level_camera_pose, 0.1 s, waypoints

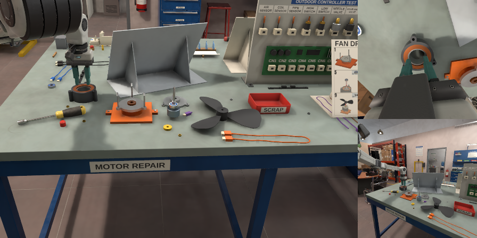R -361 524 1162, 0 100 0, 100 0 9, 32. Base. Camera 1479, 2 51 86, 100 -4 0
R410631541500600500600500509032 B500500500

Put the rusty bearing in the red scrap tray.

R411619540501600500600499509044
